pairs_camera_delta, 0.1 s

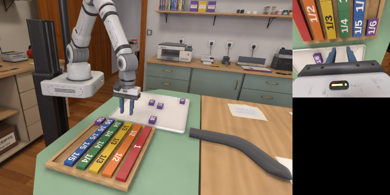R -90 64 819, -6 92 38, -96 -16 24, 34. Base. Camera 1295, 6 -93 -37

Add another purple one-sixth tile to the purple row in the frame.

position x=+47 y=+0 z=+10 rotation rx=+0.0 ry=+0.1 rz=-0.2 | base forward=+0 left=+0 turn_left=+0.0
